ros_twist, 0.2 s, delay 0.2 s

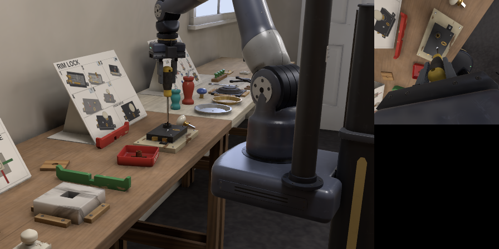R 512 -198 980, 1 -1 -100, -60 -80 0, 33. Base. Camera -315 1121 1266, 47 -84 -27, -87 -50 2

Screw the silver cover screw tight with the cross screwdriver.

twist: {linear: {x: -0.004, y: 0.004, z: -0.019}, angular: {x: 0.00, y: 0.00, z: 0.00}}
gripper: {position: 0.000}
cmd_vel: {linear: {x: 0.000, y: 0.000}, angular: {z: 0.00}}
